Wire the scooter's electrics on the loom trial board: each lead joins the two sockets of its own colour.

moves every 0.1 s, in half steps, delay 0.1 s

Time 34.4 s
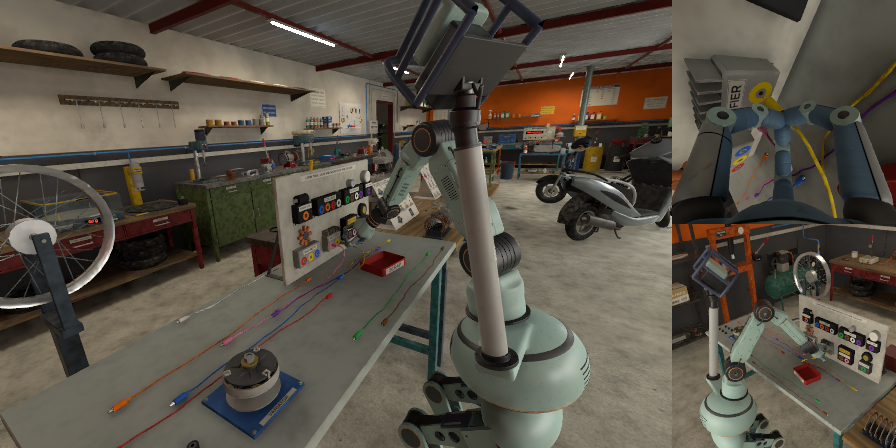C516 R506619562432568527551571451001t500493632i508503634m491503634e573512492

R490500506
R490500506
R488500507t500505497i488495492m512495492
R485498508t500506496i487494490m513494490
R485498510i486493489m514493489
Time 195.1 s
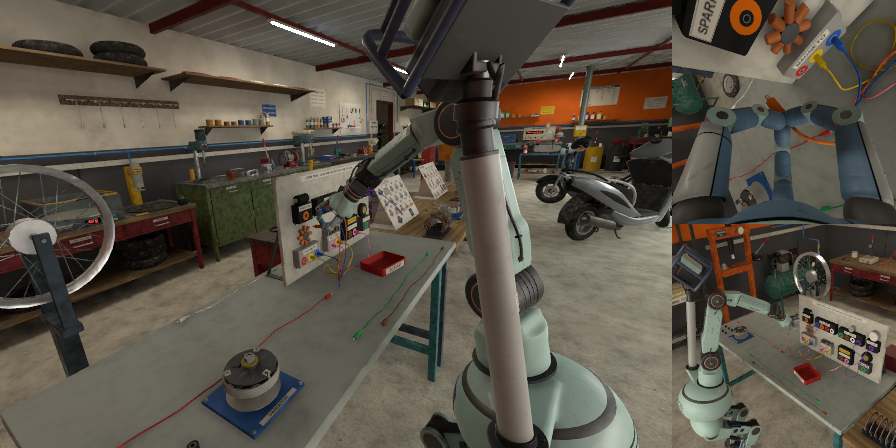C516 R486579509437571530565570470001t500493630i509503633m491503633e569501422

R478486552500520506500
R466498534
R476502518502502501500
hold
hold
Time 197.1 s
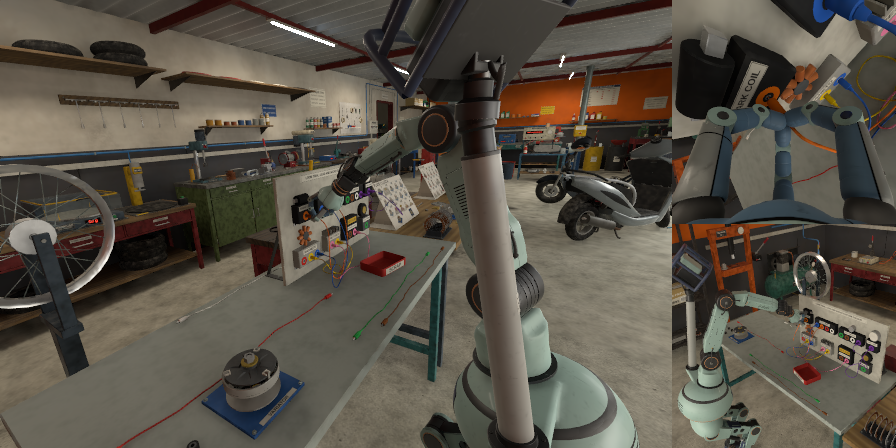C516 R476577521437569536560572466001t500494630i508505633m491504633e562505431

R483502510
R480500511
R478502513m513493491
R480504513
R477504515
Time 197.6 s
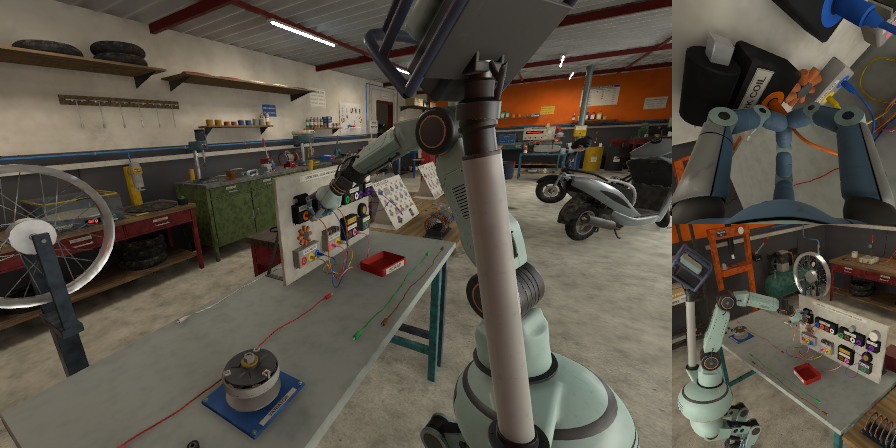C516 R475577522437569536560572466002t500496629i509507632m491506632e561506432

R475504516
R471504517
R493504504500500500500
hold
hold
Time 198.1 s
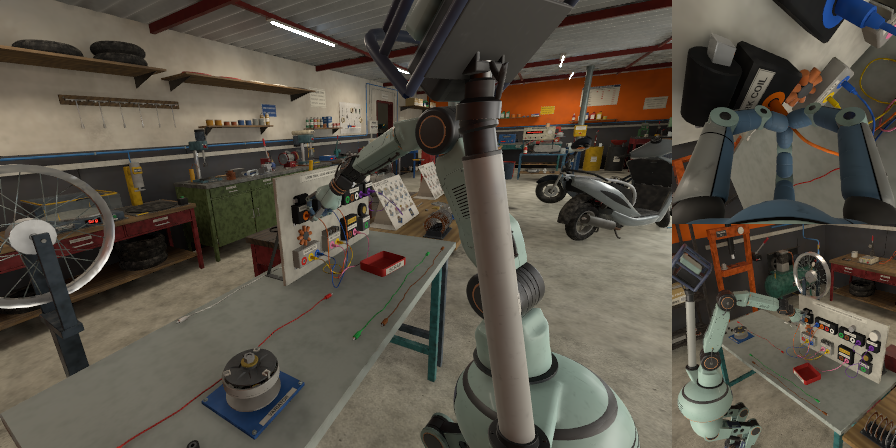C516 R475577522437569535560572466001t500496629i509507632m491506632e561505432

R490504506
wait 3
R498504501
R505504497
R505504497
hold
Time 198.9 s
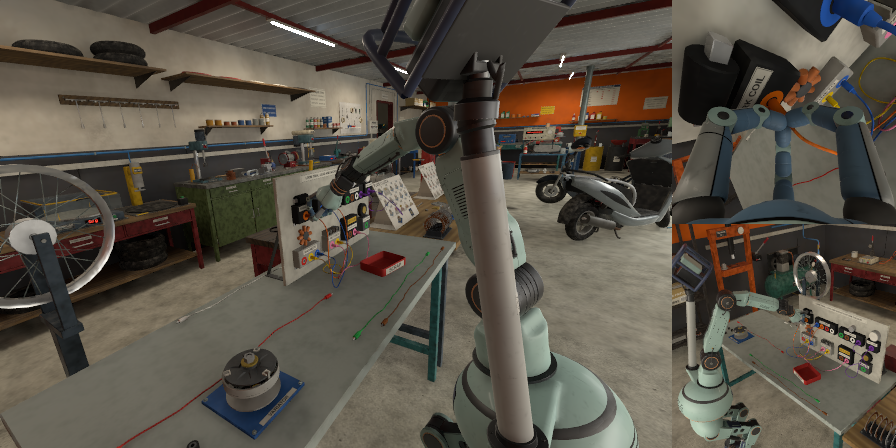C516 R475577521437569536560572466001t500494630i508504633m491503633e562505431

R501500498t500502499i491496494m509497493
hold
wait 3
R500500500t500501499i492497494m508498494
Rt500496501i499500497m502501497
R500498500t500490502i506504499m495505499
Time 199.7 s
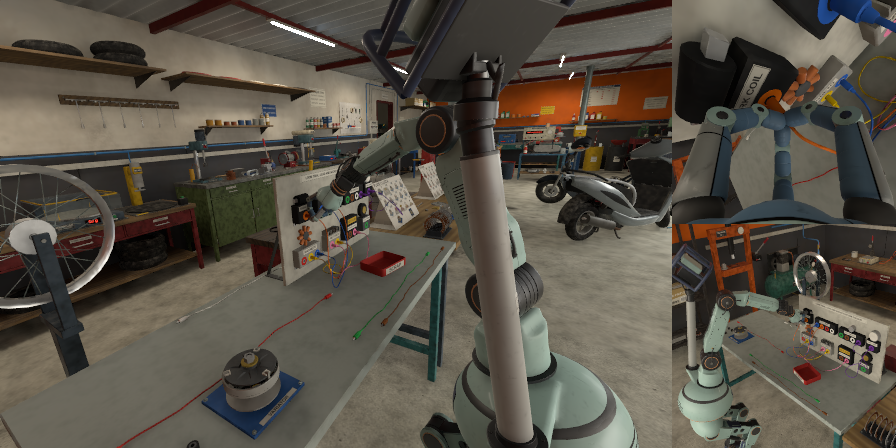C516 R475577521437569535560572466002t500492630i509504633m491503633e562505431

R505494497t500489503i508506500m493506500
R515488490t500490502i508506501m492506501
R528486483499502502500t500496501i504503501m495503501
R545490465496510505500m498501500
R560496448494518509500
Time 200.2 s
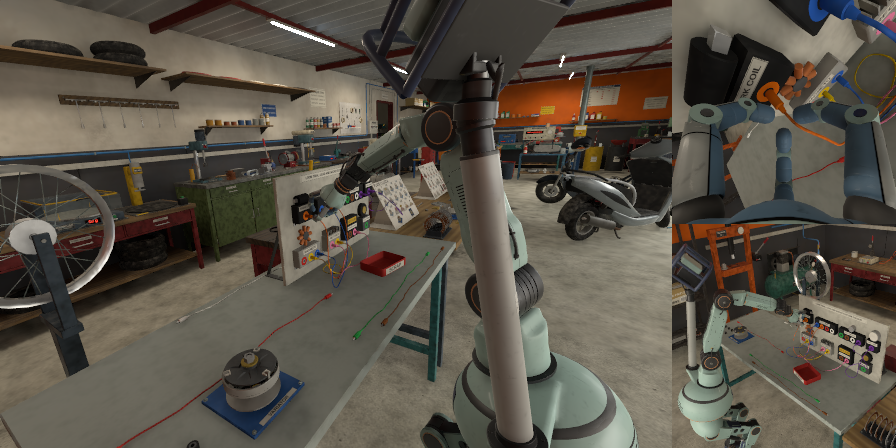C516 R483575515437568538556573462022t500481633i516510633m483509633e567502425

R564512439491524510500
R562528434489530511500
R557538435489534511500
R555544434489536509500
R553548434488536507500
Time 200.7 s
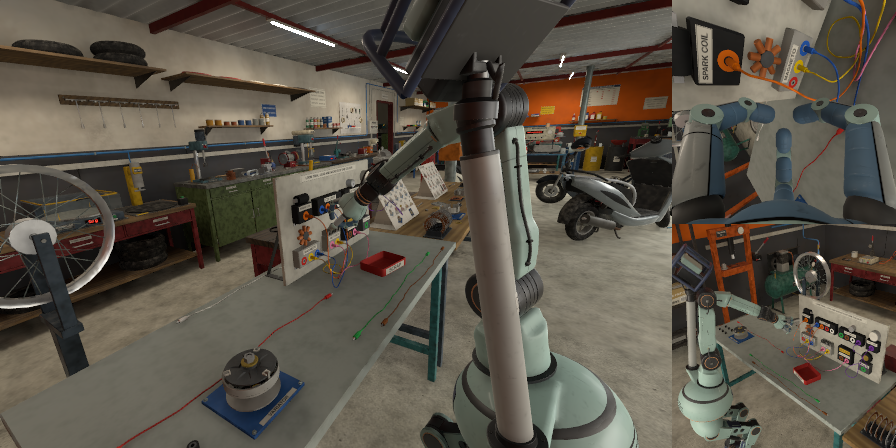C516 R498582500442566549536574443022t500481633i516510633m483509633e579497408

R549552433488536507500
R546554436488534505500
R545560435489536503500
R533558439490536499500
R522556444489536495500
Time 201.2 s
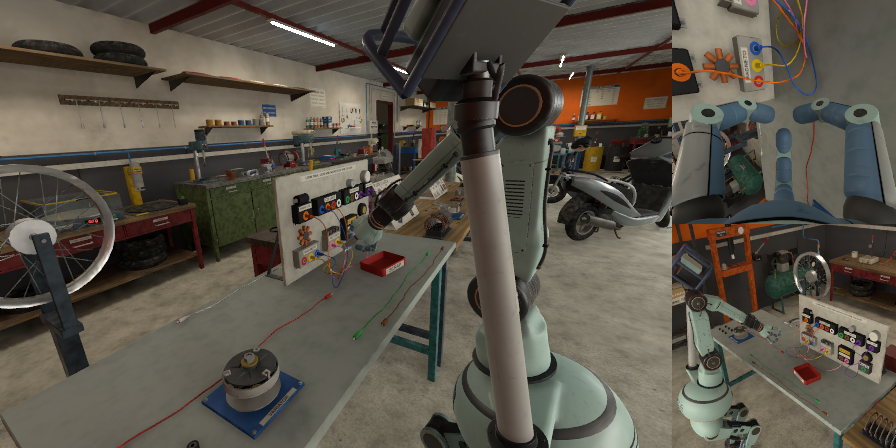C516 R511596482458568560510569428022t500481633i516510633m483509633e589497402

R508550455488536492500
R493544463488534491500
R479536471491534487500
R468528481494536486500
R461522489495536488500
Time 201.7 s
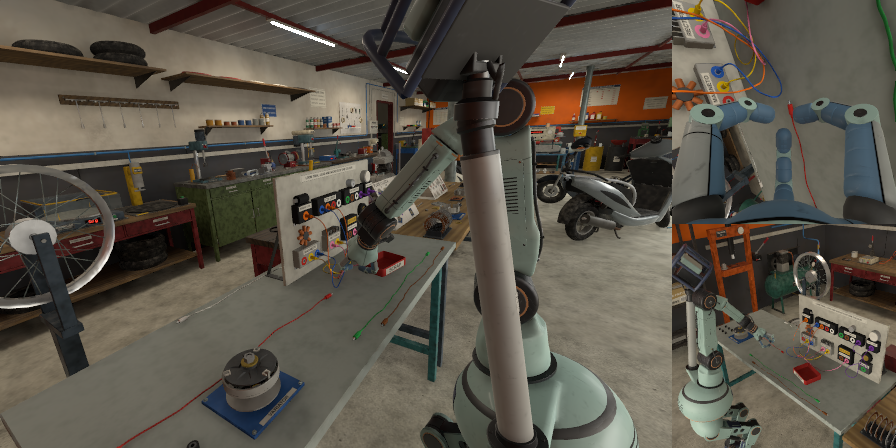C516 R508607472489576564489563423022t500481633i516510633m483509633e577498413

R456518494495536488500
R452516499496536491500
R451514503498536493500
R453514504496536493500
R453518504496536493500
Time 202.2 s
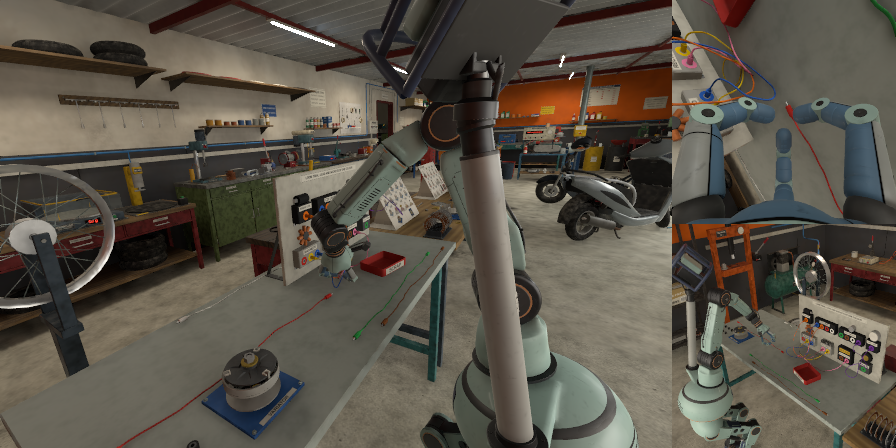C516 R496611472518578559468562428022t500481633i516510633m483509633e553505420

R454522508495536495500
R454528510495536496500
R452538516495534496500
R453548520495530496500
R463552523496520499500
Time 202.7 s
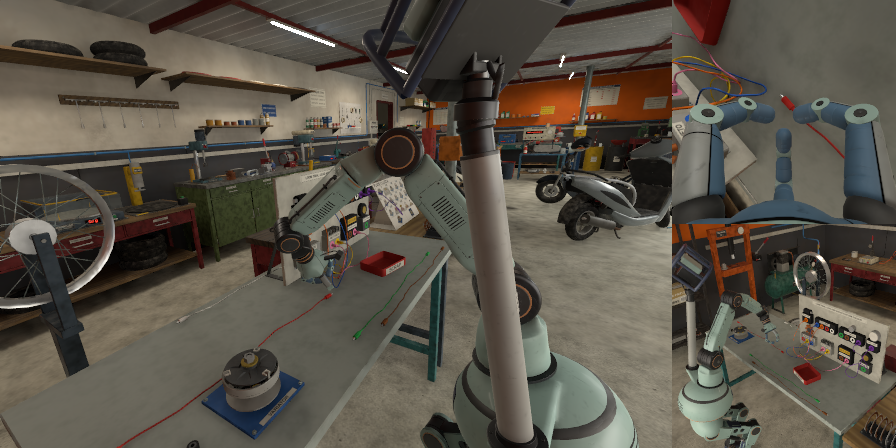C516 R484622475539580547449561439022t500481633i516510633m483509633e531520427

R478546521
R491526512
R497508503
hold
hold
